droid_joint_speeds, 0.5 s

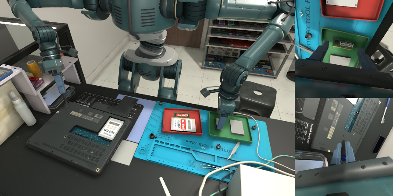R joints 98 65 -110 128 -106 56 -60, 416 -197 170, 32 26 -91, 73 55 41, 10. L joints 81 99 -115 127 -111 62 -52, 259 410 53, 3 0 -100, -100 -9 -3, 78. Torso joints 412. Base. Camera 824 327 625, -69 -28 -67, -35 94 -3

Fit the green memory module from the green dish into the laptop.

[0.00, 0.00, 0.00, 0.00, 0.00, 0.00, 0.00, 1.00, -0.06, -0.08, -0.06, -0.05, -0.09, -0.08, 0.08, 0.29, 0.000, 0.000, 0.000, 0.000]
